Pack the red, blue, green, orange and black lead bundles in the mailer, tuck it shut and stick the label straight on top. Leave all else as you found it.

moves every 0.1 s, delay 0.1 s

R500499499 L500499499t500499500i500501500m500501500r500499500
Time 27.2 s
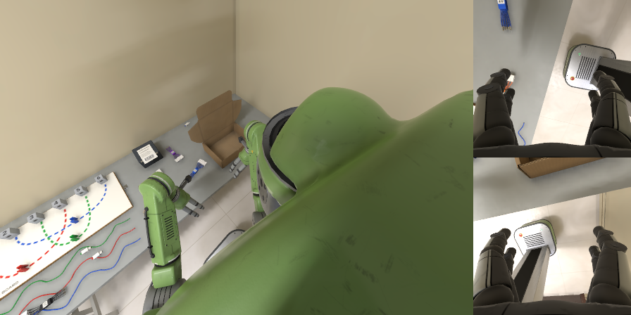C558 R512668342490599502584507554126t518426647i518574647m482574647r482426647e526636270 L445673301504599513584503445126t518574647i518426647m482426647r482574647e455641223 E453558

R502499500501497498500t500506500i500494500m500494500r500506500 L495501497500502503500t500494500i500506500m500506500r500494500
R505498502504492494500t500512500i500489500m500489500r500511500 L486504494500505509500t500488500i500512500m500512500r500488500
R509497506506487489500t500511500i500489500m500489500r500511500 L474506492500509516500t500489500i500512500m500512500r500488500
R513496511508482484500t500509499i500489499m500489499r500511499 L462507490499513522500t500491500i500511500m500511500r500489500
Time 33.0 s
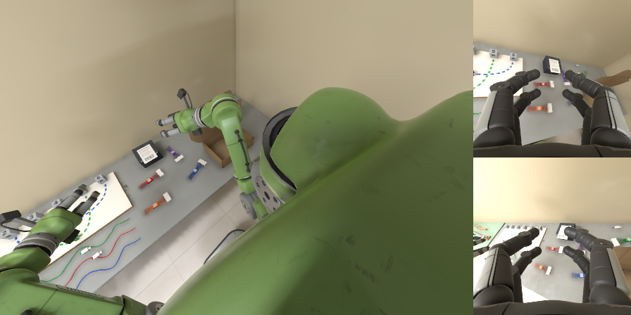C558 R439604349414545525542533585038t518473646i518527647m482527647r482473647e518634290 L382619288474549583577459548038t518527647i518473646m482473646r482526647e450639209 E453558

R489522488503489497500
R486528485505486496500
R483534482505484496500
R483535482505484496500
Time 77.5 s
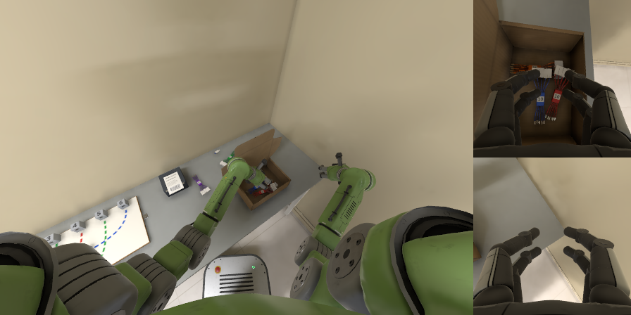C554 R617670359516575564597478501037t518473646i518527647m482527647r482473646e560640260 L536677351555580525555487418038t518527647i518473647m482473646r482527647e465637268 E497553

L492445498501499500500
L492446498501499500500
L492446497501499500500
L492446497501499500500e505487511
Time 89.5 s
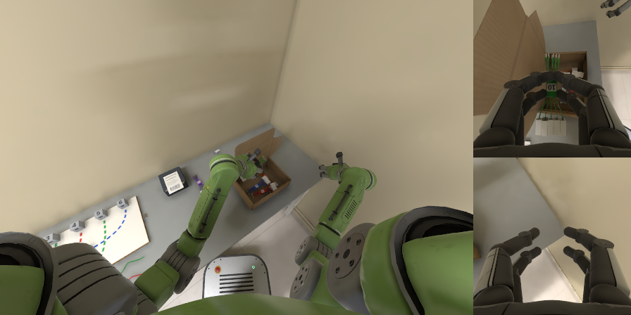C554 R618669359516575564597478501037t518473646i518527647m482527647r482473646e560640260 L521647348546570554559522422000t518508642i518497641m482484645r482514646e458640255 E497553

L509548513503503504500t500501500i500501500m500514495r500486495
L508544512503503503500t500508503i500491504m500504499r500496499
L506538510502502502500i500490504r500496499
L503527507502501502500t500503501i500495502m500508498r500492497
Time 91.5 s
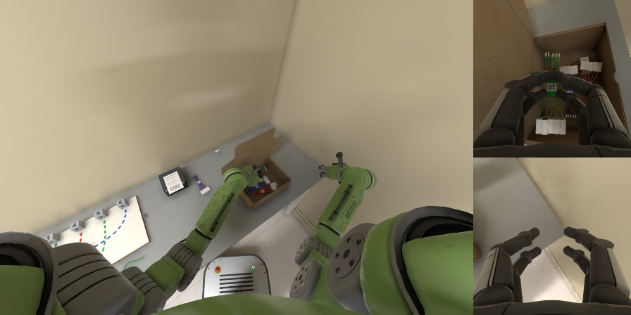C554 R617669359516575564597478501037t518473646i518527647m482527647r482473646e560640260 L526679356544571555552529420000t518510643i518496642m482484646r482515646e459643255 E497553

L499533500t500506502i500492503m500504499
L499528499501500500500t500496498i500504498m500513495r500487495
L498519499t500486493i500519490m500525488r500475488
L499512498t500481491i500526485m500532483r500468483
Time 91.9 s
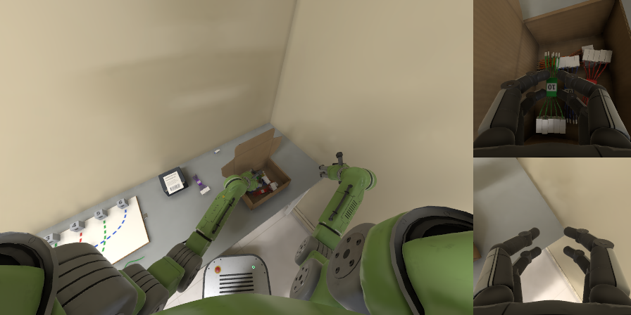C554 R617669359516575564597478501037t518473646i518527647m482527647r482473646e560640260 L526691356544571555552529420000t518509643i518495642m482484646r482515646e459644255 E497553

L499507498t500487494i500519489m500529485r500471484
L499502499t500498499i500504497m500517492r500483492
Lt500513503i500485504m500500499r500501499
Lt500520504i500476506m500491501r500510501
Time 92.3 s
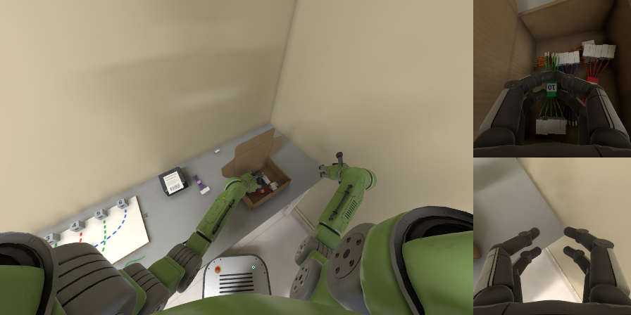C554 R617669359516575564597478501037t518473646i518527647m482527647r482473646e560640260 L526693356544571555552530420000t518510643i518495641m482484646r482515646e459644255 E497553

Lm500490501r500511501
Lt500509502m500490501r500511501
Lm500496500r500505500
Li500499500m500499500r500501500
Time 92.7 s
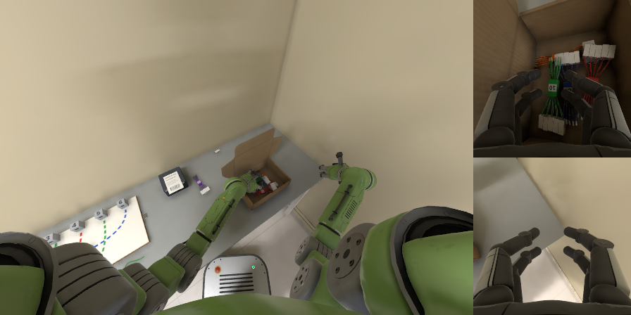C554 R617669359516575564597478501037t518473646i518527647m482527647r482473646e560640260 L526693356544571555552530420037t518527647i518474647m482474647r482526647e459644255 E497553

Lt500499500
hold
Li500501500r500499500
Lt500499500
hold
L499498499i500501500
L500494498
L500488498t500502500i500499500m500498500r500502500
L501482497i500498500
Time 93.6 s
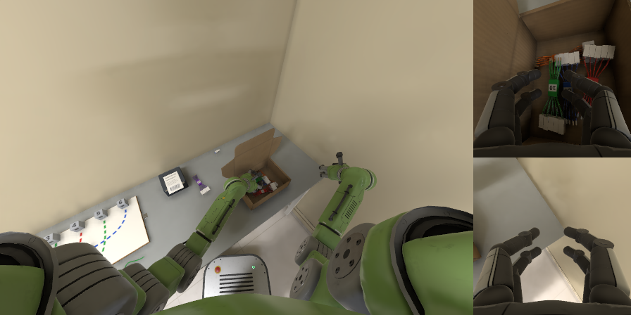C554 R617669359516575564597478501037t518473646i518527647m482527647r482473646e560640260 L526691356544571555552530420034t518525647i518475647m482474646r482525647e459644255 E497553

L502475495
L503466493
L504464492
L504468493
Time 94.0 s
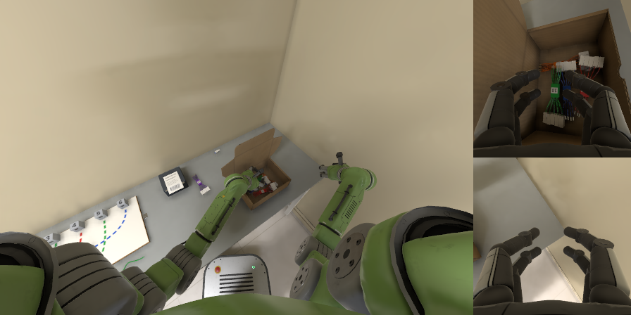C554 R617669359516575564597478501037t518473646i518527647m482527647r482473646e560640260 L528679353544571555552530420038t518527647i518473647m482473646r482527647e459643254 E497553

L502476495
L501484496
L501489498
L500495498
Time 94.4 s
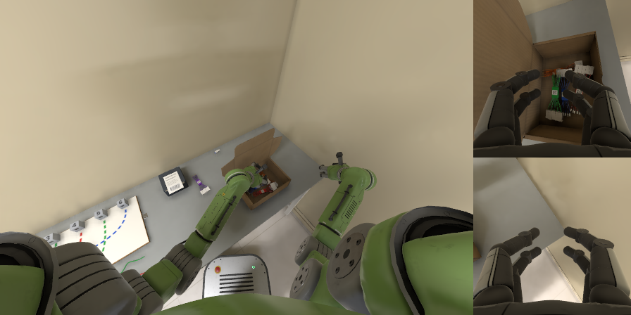C554 R617669359516575564597478501037t518473646i518527647m482527647r482473646e560640260 L529670352544571555552530420038t518527647i518473647m482473646r482527647e459642254 E497553

hold
hold
hold
B497494506
B491483518
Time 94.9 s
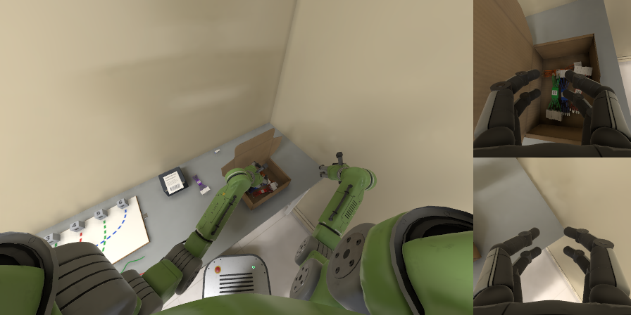C554 R618669359516575564597478501037t518473646i518527647m482527647r482473646e560640260 L529669352544571555552529420038t518527647i518473647m482473646r482527647e460642254 E497553

B485470532
B480460543
B477453550
B476451551
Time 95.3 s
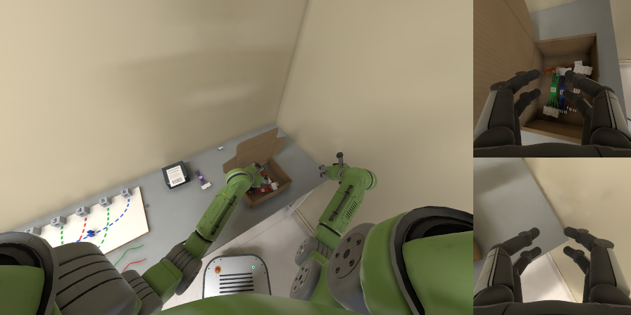C554 R619669358517575564597477501037t518473646i518527647m482527647r482473646e564640259 L530669351544571555552529420038t518527647i518473647m482473646r482527647e464642251 E497553

B478456547
B482464539
B488475527
B495489513
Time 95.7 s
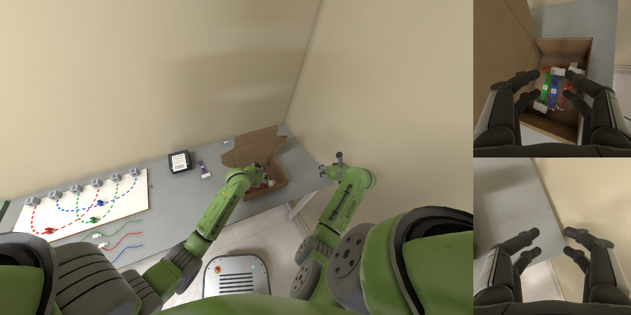C553 R616670360516575565598478501037t518473646i518527647m482527647r482473646e558640262 L528669352544571555552530420038t518527647i518473647m482473646r482527647e458642255 E497553

hold
hold
hold
hold
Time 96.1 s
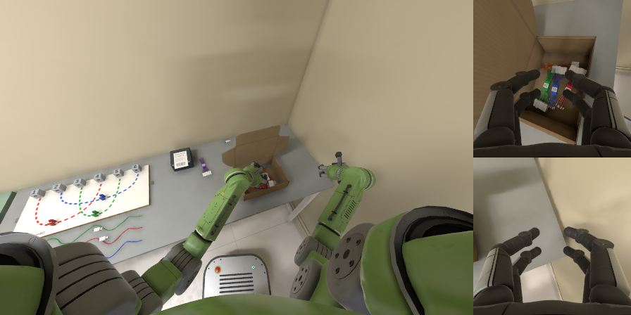C554 R617669359517575564597477501037t518473646i518527647m482527647r482473646e560640260 L529669352544571555553529420038t518527647i518473647m482473646r482527647e460642254 E497553

hold
hold
hold
hold
